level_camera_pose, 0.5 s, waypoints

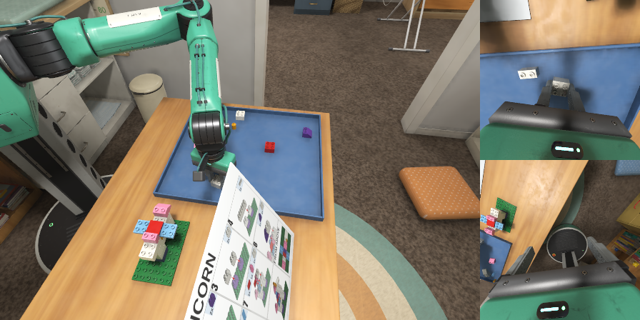R -505 297 137, 0 100 0, -87 0 -49, 110. L -85 594 419, 1 100 1, -91 0 41, 31. Base. Camera 1398, -2 77 64, 100 3 0
R374574284500600500413500451110 L479648355501600501409500541031 B500500500

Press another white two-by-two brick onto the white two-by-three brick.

L475633349500600501408500539000
